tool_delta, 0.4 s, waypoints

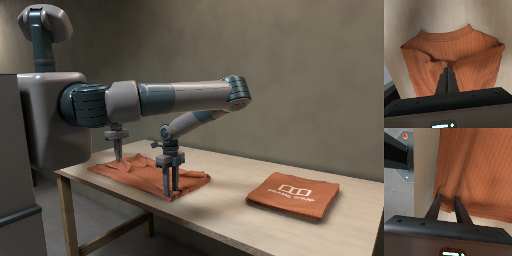R -103 487 1090, -3 100 -4, 64 5 77, 38. L -424 457 1489, 0 100 0, 64 0 77, 3. Base. Camera 503, -1 19 98, 100 3 0

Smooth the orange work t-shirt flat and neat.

R500502500496499500501 L500500500500500500497 B500500500
